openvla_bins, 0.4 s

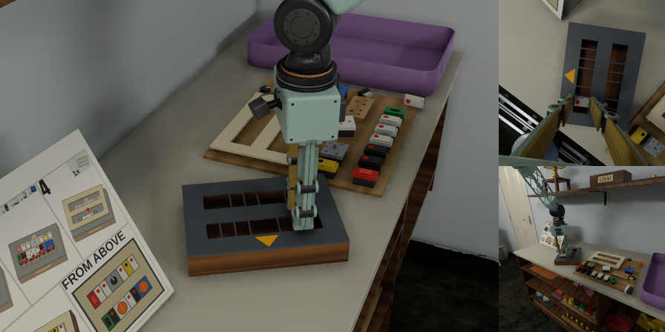R 86 69 1110, 1 83 56, -13 -55 82, 45. Base. Camera 758, -1 -83 -56

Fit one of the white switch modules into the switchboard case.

128 135 133 128 128 128 53 128 128 128
